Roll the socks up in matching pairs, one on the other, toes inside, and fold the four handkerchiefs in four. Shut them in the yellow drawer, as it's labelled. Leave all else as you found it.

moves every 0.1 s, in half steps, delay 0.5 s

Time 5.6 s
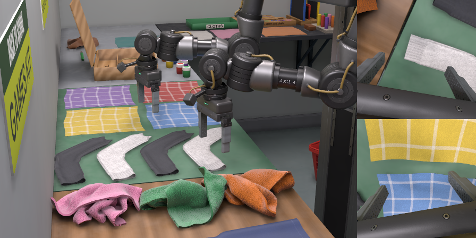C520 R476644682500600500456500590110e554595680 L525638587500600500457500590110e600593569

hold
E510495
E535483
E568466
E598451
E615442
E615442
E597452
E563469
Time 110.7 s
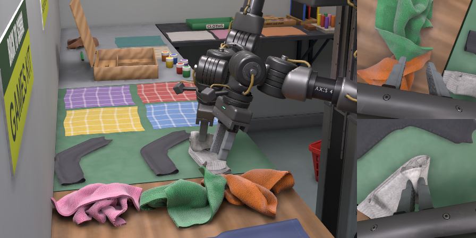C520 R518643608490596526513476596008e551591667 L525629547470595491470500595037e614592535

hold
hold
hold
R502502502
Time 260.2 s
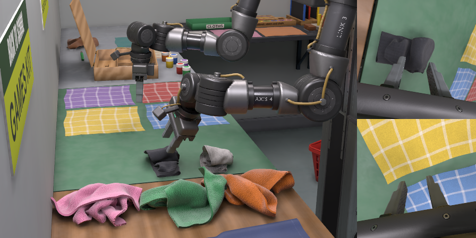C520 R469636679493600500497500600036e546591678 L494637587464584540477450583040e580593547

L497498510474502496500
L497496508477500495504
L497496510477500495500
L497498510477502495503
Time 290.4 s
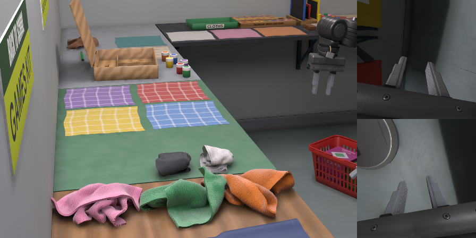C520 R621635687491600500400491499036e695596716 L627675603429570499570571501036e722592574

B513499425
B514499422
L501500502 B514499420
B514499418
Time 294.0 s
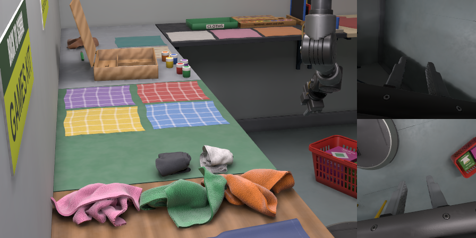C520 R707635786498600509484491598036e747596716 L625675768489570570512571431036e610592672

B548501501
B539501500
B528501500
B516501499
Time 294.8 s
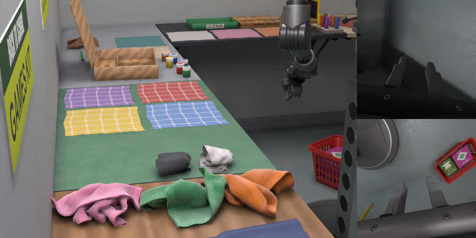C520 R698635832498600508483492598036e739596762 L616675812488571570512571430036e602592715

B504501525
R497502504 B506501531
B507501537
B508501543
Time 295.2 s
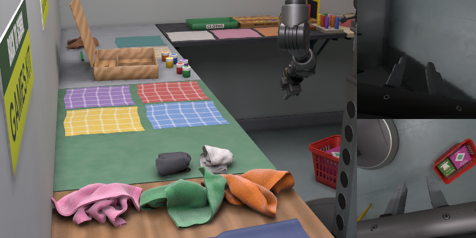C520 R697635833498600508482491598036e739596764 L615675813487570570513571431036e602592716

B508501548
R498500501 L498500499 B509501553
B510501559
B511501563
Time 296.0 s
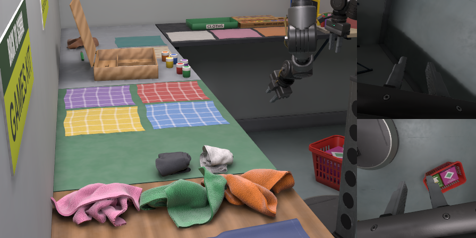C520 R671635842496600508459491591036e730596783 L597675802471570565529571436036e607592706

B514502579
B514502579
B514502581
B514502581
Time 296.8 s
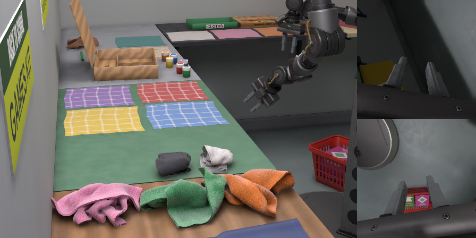C520 R620635840493600505423492563036e699596814 L571675772445571545555571456036e623592690

B513502575
B513502574
B512502570
B511502567
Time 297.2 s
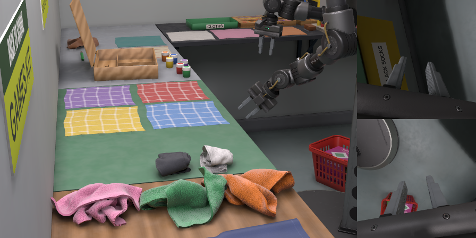C520 R590635828492600503408492538036e671596825 L563675748435571527565571473036e637592684

B510502562
B510502559
B509502553
B508502547
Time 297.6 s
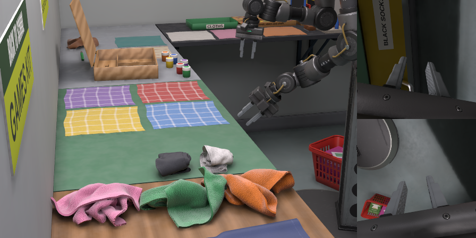C520 R570635812492600501402492516036e649596828 L562675728430571512570571489036e649592683

B507502542
B506502538
B504502531
B503502525
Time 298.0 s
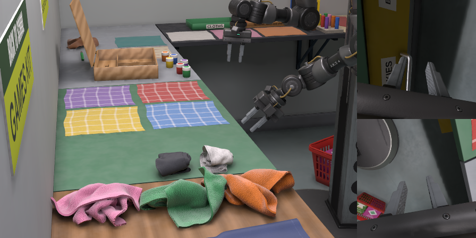C520 R558635798492600500400492500036e635596827 L564675714429570500570571500036e656592684

R502498502 B502502520
B501502513
R500500502 L500500502
hold
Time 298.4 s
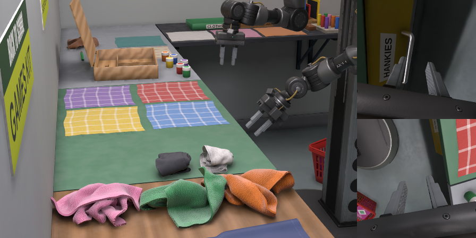C520 R551635786492600499401492487036e623596825 L566675704430571491570571509036e662592685

hold
hold
hold
L490504497 B500500500
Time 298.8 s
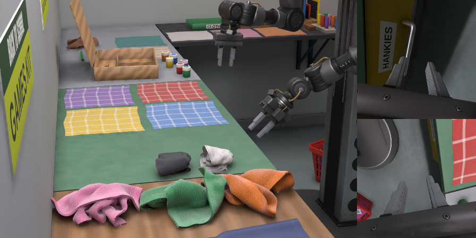C520 R549635782492600498402492483036e618596823 L568675700430570488569571512036e665592686

L481506492500498500497
L468510486
L458514485
L458518485
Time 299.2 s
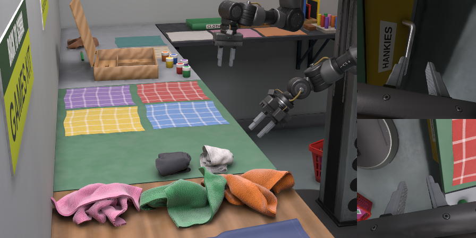C520 R549635782492600498402491483036e618596823 L568675700430570488569571512036e665592686

L459518487500498498500
L467518492
L472518495500498500497
L478520495
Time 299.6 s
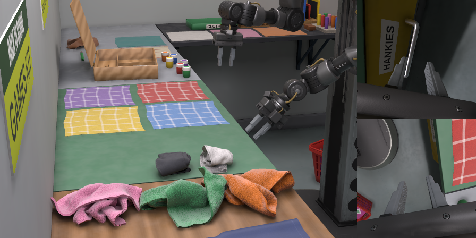C520 R549635782492600498402491483036e618596823 L564677698430570487569571513033e662593686

L478520495500500500496
L480522497
L482518498
L488514498
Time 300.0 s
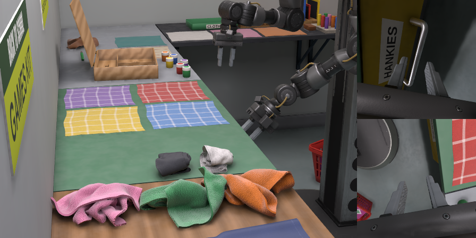C520 R549635782492600498402491483036e618596823 L556681696431571487570571514033e653595687

L492508497
L498506500
L500502500
hold
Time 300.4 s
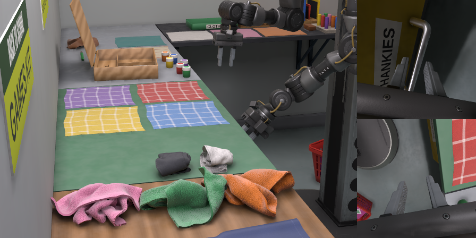C520 R549635782492600498402491483036e618596823 L552685695431571487569571514029e646596688

L500500500500500500490
hold
L500500500
hold
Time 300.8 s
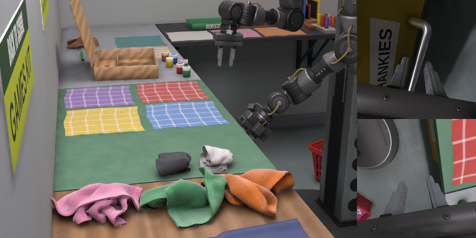C520 R549635782492600498402491483036e618596823 L550687695431571487569571514029e643596689

L500500500500500500491
hold
L500500500500500500497
L500500500500500500494
L500500500500500500494
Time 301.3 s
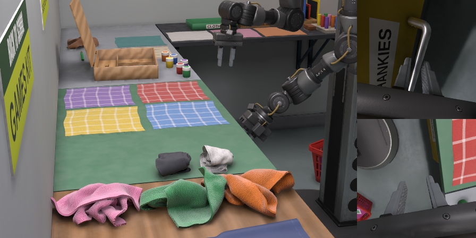C520 R549635782492600498402491483036e618596823 L550687695431571487569571514019e643596689

hold
hold
hold
hold
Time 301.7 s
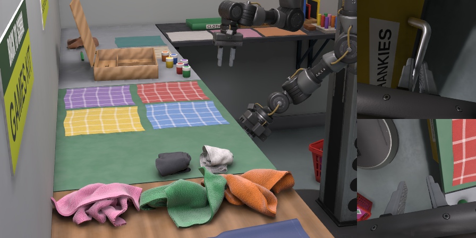C520 R549635782492600498402491483036e618596823 L550687695431571487569571514012e643596689

hold
L502500500
L504500501
L510500501
L516500502
L522500505
L530500506
L537500507
L541500507
L547500510
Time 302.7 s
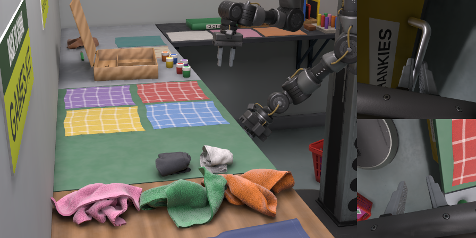C520 R548635782492600498402492483036e618596823 L550687695431571487569571514012e643596689

L553500511
L563500512
L569500513
L575500513
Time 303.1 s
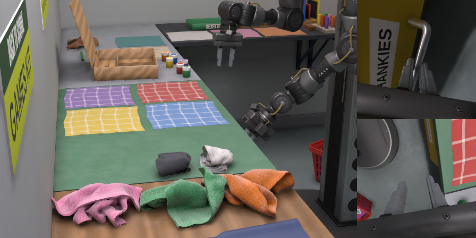C520 R548635782492600498402492483036e618596823 L554687696430571487569571514012e647596689

L577500514
L579500516
L581500516
L583500516
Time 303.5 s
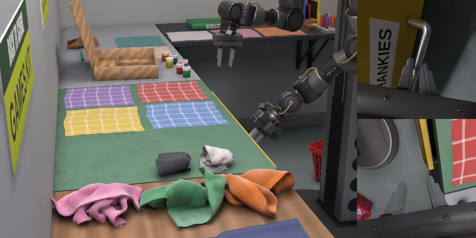C520 R548635782492600498402492483036e618596823 L562687697430570487569571514012e652595689

L585500517
L585500517
L581500516
L577500516
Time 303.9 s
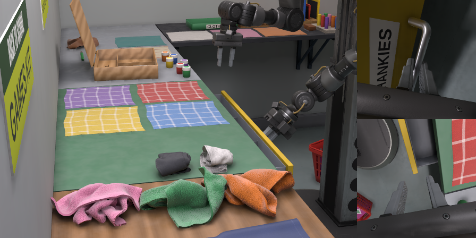C520 R548635782492600498402492483036e618596823 L576687700430570487569571514012e664593690

L575500515
L571500515
L563500514
L555500511
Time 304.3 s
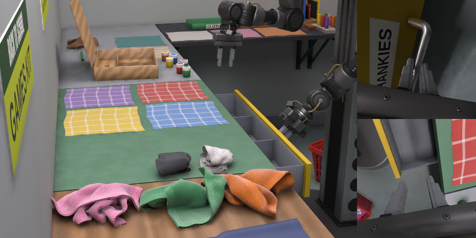C520 R548635782492600498402492483036e618596823 L588687702430570487569571514012e670590690

L547500510
L539500509
L531500508
hold
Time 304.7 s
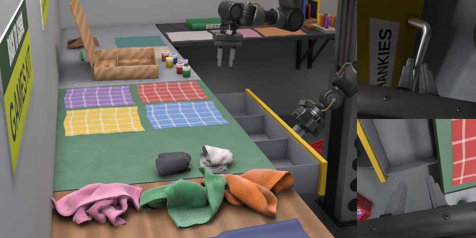C520 R548635782492600498402492483036e618596823 L599687704430570487569571514012e677588692

hold
hold
L508500503
L502500502500500498510
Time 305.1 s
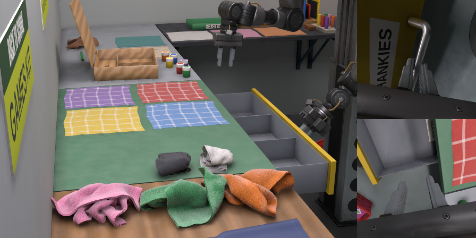C520 R548635782492600498402492483036e618596823 L606687705430570487569571514012e681586692

L500500502500500498503
L500498500500500498514
hold
hold
hold
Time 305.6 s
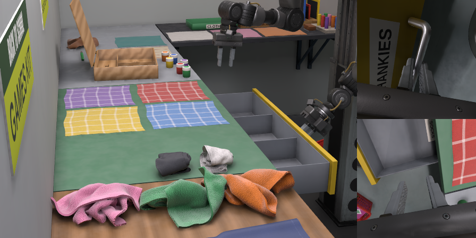C520 R549635782492600498402492483036e618596823 L606687705430570487569571514012e681586692

hold
L508496501
L516490504
L528482505
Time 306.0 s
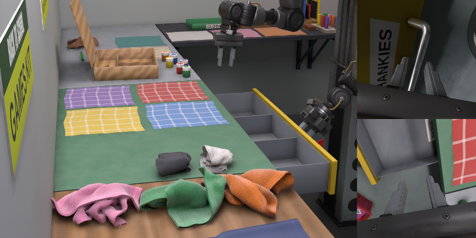C520 R549635782492600498402491483036e618596823 L606687706431571487569571514030e682586692

L531474506500500500503
L530468506
L522464505
R501500496 L512458500500500498500
R501500490 L505452495501500496500
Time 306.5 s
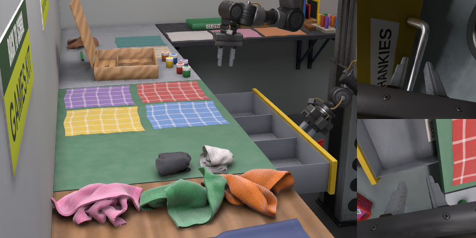C520 R549635782492600498402492483036e618596823 L608686706431571487570570514030e683585692

R501502480 L499444490501502490500
R502502472 L500440484502502486500
R503502462 L499434480502502482500
R504502456500500498500 L497434477504500482500
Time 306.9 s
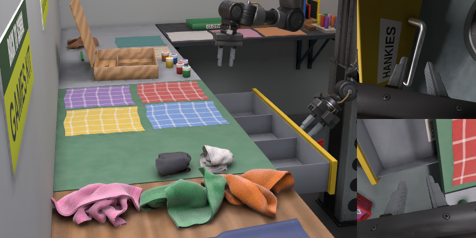C520 R549635782492600498402491483036e618596823 L613680707431571487570570514033e690581690

R505504448 L497442477504500480500
R503504442 L493450479503500480500
R504504438 L485458478503500480500
R504504436500500500497 L471464474503500480500
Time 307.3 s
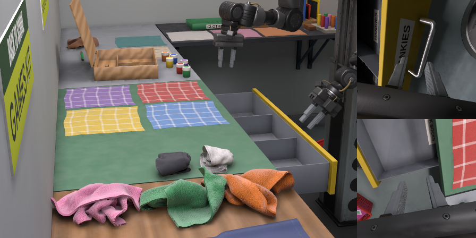C520 R549635777492600498402491483036e615596822 L614667705437577488575564514033e698574683

R506504434500500498500 L452466468505500478500
R507504432 L434468465505500476500
R505504432 L418470459505500474500
R504506438 L410472460505500474500e411554489
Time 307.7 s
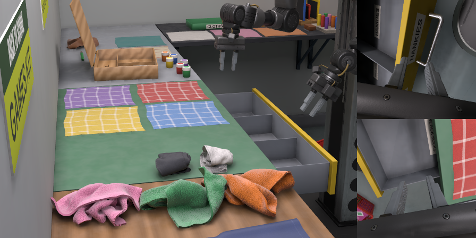C520 R550636768493600499402492483036e611596819 L613656701447584490583554515033e700572678

R502504450498498498500 L422476466503500478500e425546519
R503502462 L437482474502500484500e442538557
R504500470 L450486480502500486500
R505502472500500500500 L450488480502500486500
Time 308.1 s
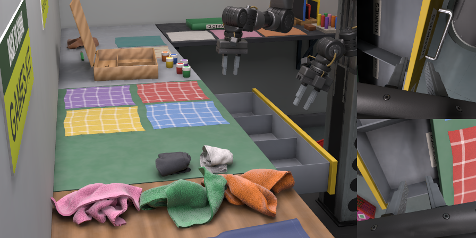C520 R551637753493600499402493483033e604595811 L602648694462592493591538517033e689579673

R505502464 L433484473502500484500
R501502458 L419484468504500482500
R500502470 L440488476504500486500
hold
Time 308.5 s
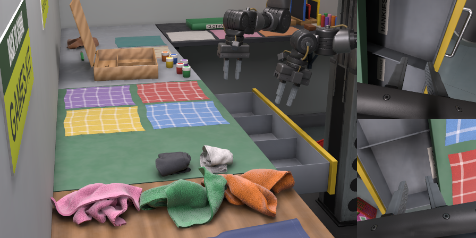C520 R552638744494600499402494482033e602594806 L588644687474597495595526517033e678586678

R502500500e492500503 L498498498
R505500493e490498497 L483494494499500496500
R504500480e490494487 L454490482501500490500
R501502474500500498500 L444492477502500488500
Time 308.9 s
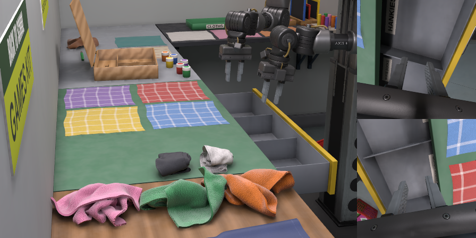C520 R553638737494600499402494482033e599593801 L576641682485599497597515517033e661593688

R496504481 L458494483
R499502492 L479496493501500496500
R504498499
hold
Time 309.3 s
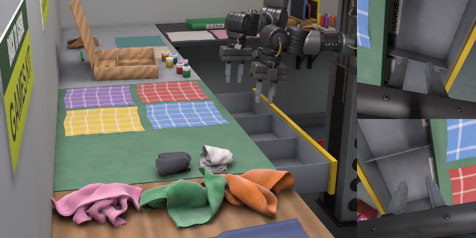C520 R553639735494600499402494482033e597592800 L571640681489599498598511518033e654595687

hold
hold
hold
hold
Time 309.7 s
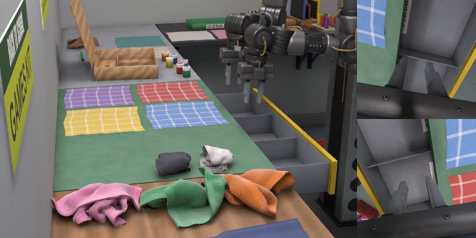C520 R553639731495600499402495482033e597591797 L562639677495600499598505518033e641596686

B506500500
B517500500
B530500500
B542500500
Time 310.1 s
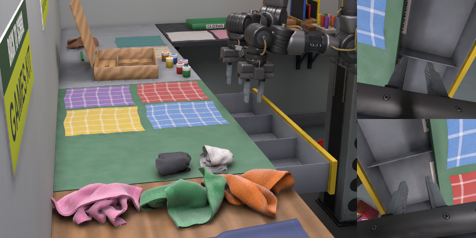C520 R553639731495600499402495482033e597591797 L563639677495600499598505518033e642596686

B552500501
B558500501
R498500500 B560500501
B559500501
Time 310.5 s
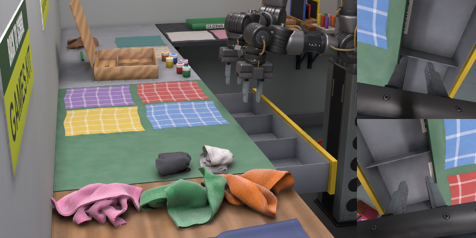C520 R551638731494600499402494482033e593591797 L561638677494600499598506518033e639596685

B553500501
B545500501
B535500501
B523500501
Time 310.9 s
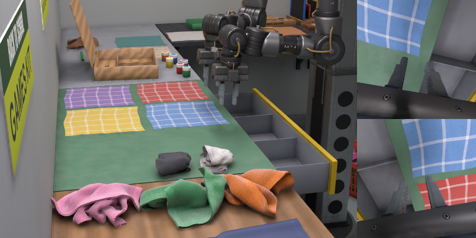C520 R525639726495600499402495482033e565591791 L535639671495600499598505518033e611596680

B510500500
hold
hold
hold
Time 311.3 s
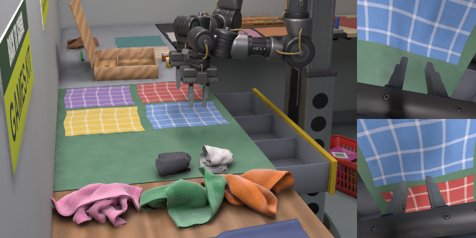C520 R505639721495600499402495481033e549591788 L515639667495600499598505518033e594596677

hold
hold
R498500502 L498500502
R501498506500502500500 L497498506500502500500 B500500503
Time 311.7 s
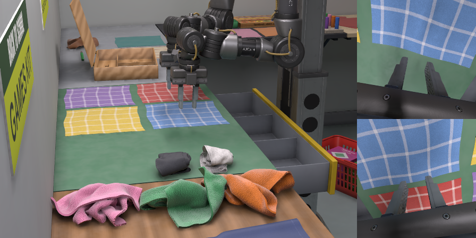C520 R500639720495600499402495481033e543591787 L510639666495600499598505518033e588596676

R501498508 L497498506 B500500507
R499500508500502500500 L493500507500502500500 B500500511
R497502508500502500500 L491502509500502500500 B500500513
R494502511500504500500 L488502510500504500500 B500500516
